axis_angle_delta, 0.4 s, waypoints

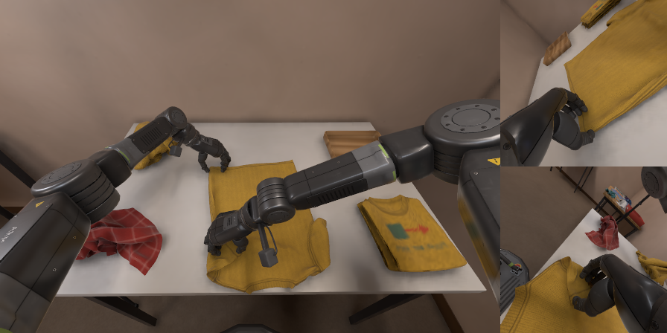R 336 56 808, 0 0 -100, -1 100 0, 38, tips 15 21 124, 21 73 125, 4 74 125, -13 74 122, -27 75 109. L 627 124 802, 0 0 -100, -12 99 0, 37, tips 15 -21 124, 21 -73 125, 4 -73 125, -13 -73 121, -27 -75 109. Base. Head 0 42. Camera 112 1 1349, 69 0 -72, 0 -100 0

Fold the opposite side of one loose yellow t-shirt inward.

right position: 0.0 0.0 -0.8; gripper: 3.8; thumb: 0.0 0.0 0.0; index: 0.0 0.0 0.0; middle: 0.0 0.0 0.0; ring: 0.0 0.0 0.0; little: 0.0 0.0 0.0
left position: 0.0 -0.1 -0.9; rotation: 0.24 -0.82 0.53 0.1; thumb: 0.0 0.0 0.0; index: 0.0 0.1 0.0; middle: 0.0 0.0 0.0; ring: 0.0 0.0 0.0; little: 0.0 0.0 0.0
base: 0.0 0.0 0.0
head: -0.2 0.0
